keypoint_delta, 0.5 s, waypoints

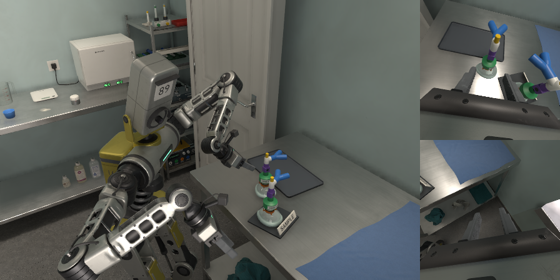R 34 722 649, 62 77 -13, 14 -28 -95, 40. L 130 794 1156, 69 64 33, 44 -1 -90, 60. Base. Camera 981, -1 51 86, 100 3 0

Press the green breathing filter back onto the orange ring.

done
